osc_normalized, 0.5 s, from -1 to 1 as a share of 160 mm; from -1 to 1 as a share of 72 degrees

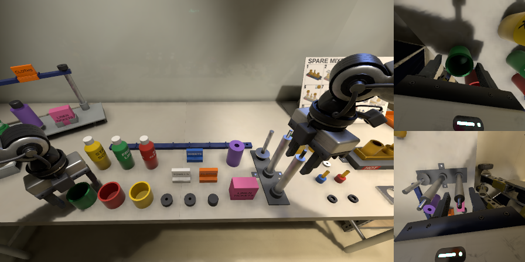R 360 -250 174, -1 0 -100, -98 -19 1, 44. L 342 340 50, 0 0 -100, 72 -70 0, 80. Base. Head 0 42. Camera 124 0 485, 74 0 -67, 0 -100 0

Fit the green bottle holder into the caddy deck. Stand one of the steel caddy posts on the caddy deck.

[-0.001, -0.001, -0.127, 0.000, 0.000, 0.000, 0.19, 0.000, 0.000, -0.085, 0.000, 0.000, 0.000, -0.45, 0.000, 0.000, 0.000, 0.000, 0.000]
